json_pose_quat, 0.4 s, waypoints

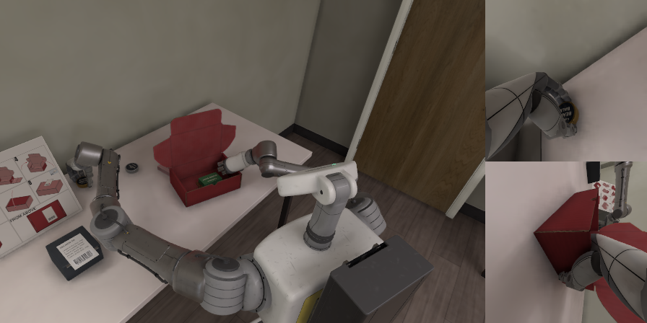R 685 -122 802, 68 -8 -73, 6 100 -5, 3, tips 17 42 133, 21 61 134, 5 62 134, -12 62 130. L 886 428 797, 3 1 -100, -92 -38 -3, 47, tips 13 -16 134, 25 -77 135, 7 -82 135, -12 -75 132. Base. Camera -258 470 1748, 64 -45 -62, -52 -85 9
{"right": {"position": [0.685, -0.122, 0.802], "rotation": [0.368, 0.019, 0.929, -0.035], "gripper": 0.003, "thumb": [0.017, 0.042, 0.133], "index": [0.021, 0.061, 0.134], "middle": [0.005, 0.062, 0.134], "ring": [-0.012, 0.062, 0.130]}, "left": {"position": [0.886, 0.428, 0.797], "rotation": [0.012, -0.831, 0.556, -0.009], "gripper": 0.047, "thumb": [0.013, -0.016, 0.134], "index": [0.025, -0.077, 0.135], "middle": [0.007, -0.082, 0.135], "ring": [-0.012, -0.075, 0.132]}, "base": [0.000, 0.000, 0.000]}

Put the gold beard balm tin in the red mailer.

{"right": {"position": [0.686, -0.122, 0.802], "rotation": [0.371, 0.021, 0.928, -0.033], "gripper": 0.000, "thumb": [0.016, 0.080, 0.111], "index": [0.022, 0.044, 0.126], "middle": [0.006, 0.050, 0.128], "ring": [-0.012, 0.058, 0.128]}, "left": {"position": [0.886, 0.428, 0.801], "gripper": 0.033, "thumb": [0.014, -0.038, 0.130], "index": [0.024, -0.063, 0.132], "middle": [0.006, -0.074, 0.134], "ring": [-0.011, -0.071, 0.131]}}
